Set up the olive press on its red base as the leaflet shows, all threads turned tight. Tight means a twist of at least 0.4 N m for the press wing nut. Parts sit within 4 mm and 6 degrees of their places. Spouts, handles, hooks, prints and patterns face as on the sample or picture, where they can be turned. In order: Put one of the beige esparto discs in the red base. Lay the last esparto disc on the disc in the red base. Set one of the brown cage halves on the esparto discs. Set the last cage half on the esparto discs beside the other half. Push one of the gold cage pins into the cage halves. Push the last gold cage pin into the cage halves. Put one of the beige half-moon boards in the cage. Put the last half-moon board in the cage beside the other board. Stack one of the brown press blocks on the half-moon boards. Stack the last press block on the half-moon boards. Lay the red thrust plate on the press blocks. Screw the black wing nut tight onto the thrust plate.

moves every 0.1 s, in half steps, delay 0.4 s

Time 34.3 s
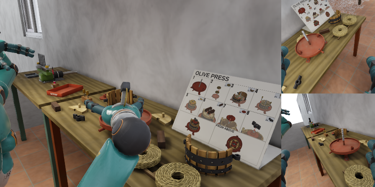C517 R481557410476508597596513523126t500425646i512574647m488574647e449605328 L374538500586550490474525407126t500575645i512426647m488426647e325560560

hold
R500494500 L500494500
R498480499e500484506 L497482500e509480502
R496462499501500498500e498468509 L496468499501500498500e512464502
R496448499e498454509 L495454496e507452501
R498442499500500497500e501448508 L496444499501500498500e504446498
R498446499e498448509 L496448499e500452497
R497452500e492450506 L498456499e496458499
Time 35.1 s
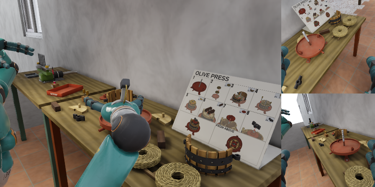C517 R481552410476507597596513523126t500425646i512574647m488574647e449602329 L373534500586549490475526407126t500575645i512426647m488426647e326556560

R498454499e489450504 L498456499498500499500e494460498
R498454499e488450505 L497456500e493460496
R500462500500500500500e485452505 L499460502e493464496
R502464501e483450504 L502462501e493464496
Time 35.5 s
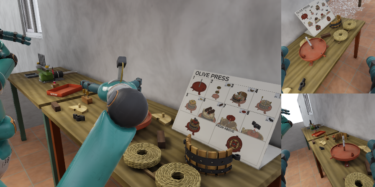C517 R480541409476508597597511524126t500425646i512574647m488574647e449593330 L372524499587549490475526407126t500575645i512426647m488426647e326547560

R503472503e482454506 L504466501e494468495
R506486502499500504500e478460507 L507478504500498503500e498480496
R509504502e482478506 L512494505499498504500e507492498
R507510501497502503500
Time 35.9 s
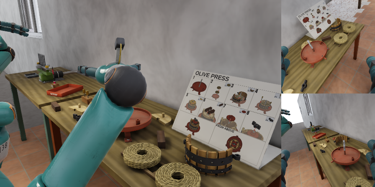C517 R480531409476507597597511524126t500425646i512574647m488574647e447582331 L372514499587548490475526407126t500575645i512426647m488426647e325539559

hold
R498494499
hold
hold
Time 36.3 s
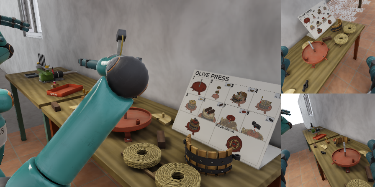C517 R481529410475507597596513524126t500425646i512574647m488574647e443573333 L374511500586550490475525407126t500575645i512426647m488426647e324534558

B501502499
B503505498
B505509497
B507513496
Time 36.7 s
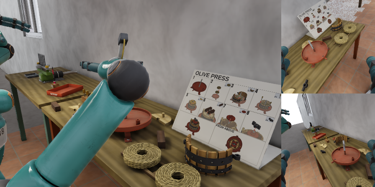C517 R481530410476508597596514523126t500425646i512574647m488574647e442574332 L374511500586550490475525407126t500575645i512426647m488426647e325534559

L500500503 B509517495
B512521493
R500498503 B514524492
B515527490
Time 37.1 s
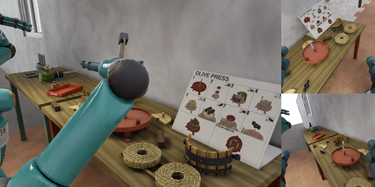C517 R482530411477508597597514522126t500425646i512574647m488574647e442574334 L375511503586550490474525407126t500575645i512426647m488426647e326534561

B517530490
B518532489
B520534488
B521536488
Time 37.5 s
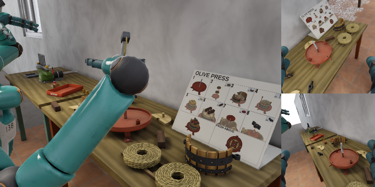C517 R483530419479508597597514520126t500425646i512574647m488574647e442574342 L378511513586550488472525407126t500575645i512426647m488426647e330534571

B521537488
B521538487
B522538486
B522538487
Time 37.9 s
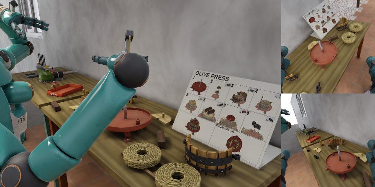C517 R486530431482508598598514517126t500425646i512574647m488574647e442574354 L384511528585550485469525408126t500575645i512426647m488426647e338534587

B521538487
B521537488
B520535488
B519533488
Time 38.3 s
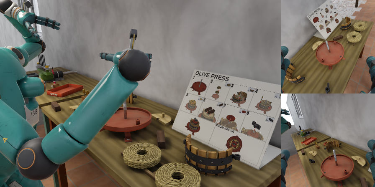C517 R489529444486508599598514513126t500425646i512574647m488574647e442574369 L391511545585550481465525410126t500575645i512426647m488426647e348534606

B518531489
B516529490
B514526492
B513522493
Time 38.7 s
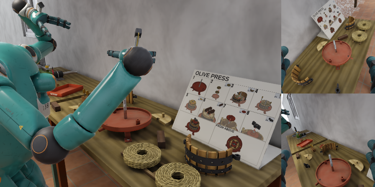C517 R493529457490508599599514509126t500425646i512574647m488574647e444574384 L399511562584550478462525411126t500575645i512426647m488426647e358534624

B511519493
B509515494
B506511496
B504507498
